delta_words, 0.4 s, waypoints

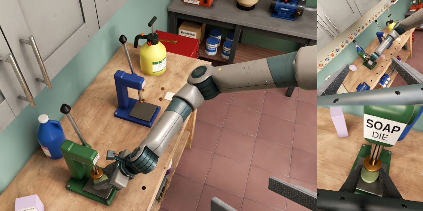R -217 978 535, -65 74 14, 22 1 98, 51. L 153 474 229, -52 50 69, 86 29 43, 128. Camera 1031, 0 73 68, 100 0 0

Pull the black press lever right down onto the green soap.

R right 4 up 3 near 1 tipaway 0 open 18 L right 0 tipaway 0
